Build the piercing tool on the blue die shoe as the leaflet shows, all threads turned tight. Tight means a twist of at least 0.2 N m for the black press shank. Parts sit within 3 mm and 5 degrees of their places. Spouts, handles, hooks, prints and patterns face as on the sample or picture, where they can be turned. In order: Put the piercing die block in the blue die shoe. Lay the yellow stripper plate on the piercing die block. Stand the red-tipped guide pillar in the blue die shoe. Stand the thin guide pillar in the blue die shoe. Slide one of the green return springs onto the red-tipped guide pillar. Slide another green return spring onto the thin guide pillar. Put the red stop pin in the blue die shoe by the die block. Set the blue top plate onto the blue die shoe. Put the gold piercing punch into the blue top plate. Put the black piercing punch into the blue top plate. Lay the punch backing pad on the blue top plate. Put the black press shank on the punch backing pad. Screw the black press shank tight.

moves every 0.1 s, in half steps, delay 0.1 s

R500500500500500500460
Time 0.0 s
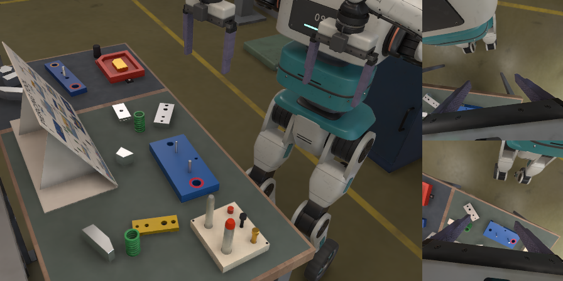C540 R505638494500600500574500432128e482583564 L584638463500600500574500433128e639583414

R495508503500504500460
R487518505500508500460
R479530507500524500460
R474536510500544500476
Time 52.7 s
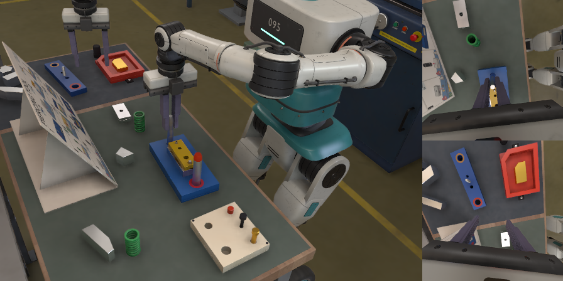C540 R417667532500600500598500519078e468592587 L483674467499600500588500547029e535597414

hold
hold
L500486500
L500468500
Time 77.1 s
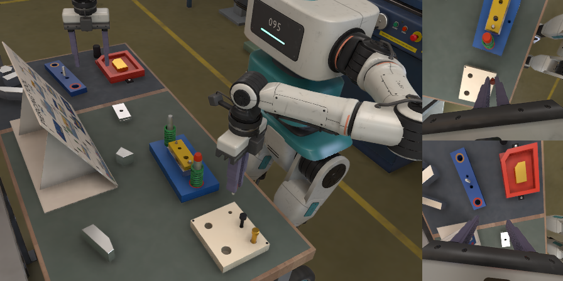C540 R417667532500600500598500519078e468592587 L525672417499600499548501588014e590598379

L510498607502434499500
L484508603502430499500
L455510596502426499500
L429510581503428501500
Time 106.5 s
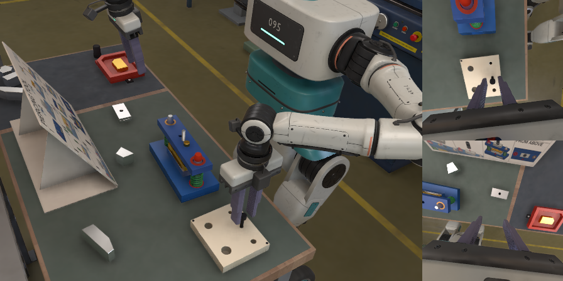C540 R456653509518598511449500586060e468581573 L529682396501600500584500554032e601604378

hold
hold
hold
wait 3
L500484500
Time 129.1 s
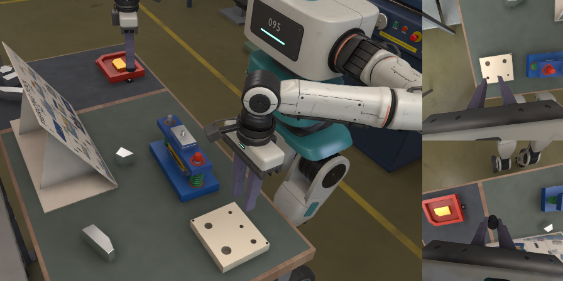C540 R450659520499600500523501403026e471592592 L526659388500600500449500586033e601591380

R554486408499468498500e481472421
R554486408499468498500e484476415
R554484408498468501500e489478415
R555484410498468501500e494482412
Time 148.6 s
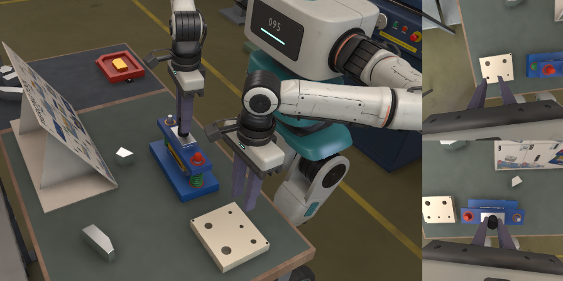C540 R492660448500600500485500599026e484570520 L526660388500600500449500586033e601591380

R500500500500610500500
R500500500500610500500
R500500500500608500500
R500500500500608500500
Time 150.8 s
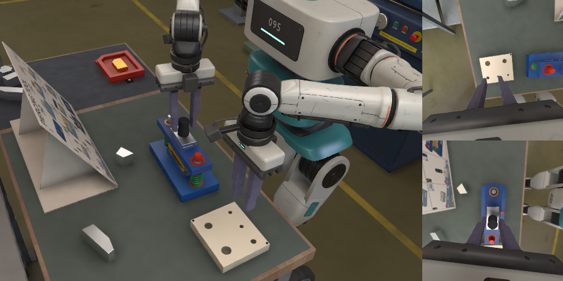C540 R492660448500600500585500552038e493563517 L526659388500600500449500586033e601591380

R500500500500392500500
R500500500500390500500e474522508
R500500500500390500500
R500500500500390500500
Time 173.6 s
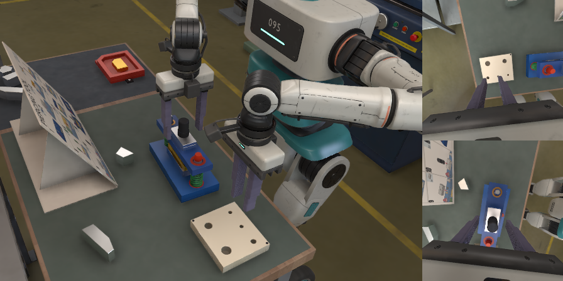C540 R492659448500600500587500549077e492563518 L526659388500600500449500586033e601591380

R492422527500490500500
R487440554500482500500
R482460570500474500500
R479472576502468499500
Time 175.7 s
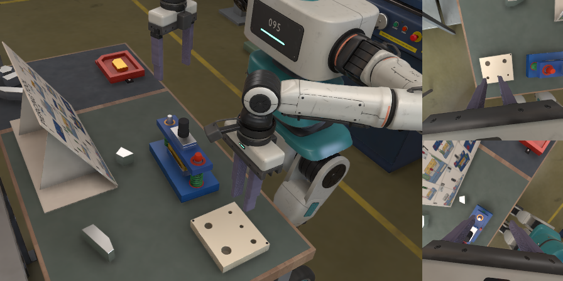C540 R483640483500600500560500580099e485555557 L526659388500600500449500586033e601591380

done
